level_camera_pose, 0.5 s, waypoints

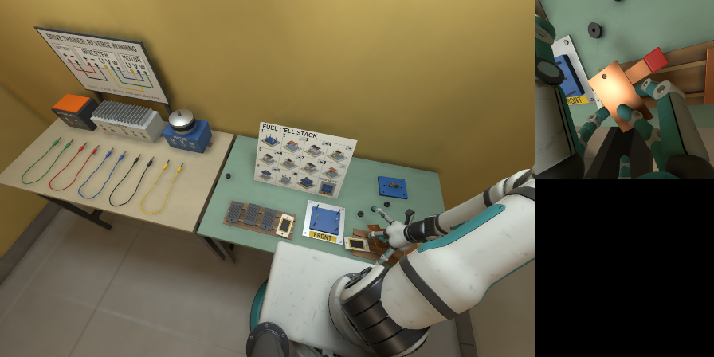R 448 870 239, -22 96 16, 9 18 -98, 144, tips 0 -119 127, 35 -9 149, -3 -3 137, -69 95 130, -33 -9 149. Base. Camera 963, 0 86 51, 100 0 0
R612717310478596516509518402144t500500500i500500500m500500500r500500500l500500500 B500500500

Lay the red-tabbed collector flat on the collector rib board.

R618719305496599515489514402143t500500501i489500497m501502502r500501499l510502497
